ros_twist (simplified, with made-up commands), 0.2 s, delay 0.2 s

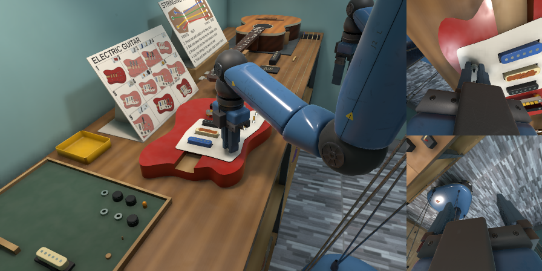R 357 -382 118, 0 0 -100, -5 -100 0, 94. L 428 138 67, 0 0 -100, 98 -19 0, 16. Base. Camera 8 630 529, 61 -57 -55, -70 -71 -4

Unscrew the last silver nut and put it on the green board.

right_twist: {linear: {x: 0.000, y: 0.000, z: 0.000}, angular: {x: 0.00, y: 0.00, z: 0.00}}
right_gripper: {position: 0.094}
left_twist: {linear: {x: 0.000, y: 0.000, z: 0.000}, angular: {x: 0.00, y: 0.00, z: 2.06}}
left_gripper: {position: 0.000}
cmd_vel: {linear: {x: 0.000, y: 0.000}, angular: {z: 0.00}}
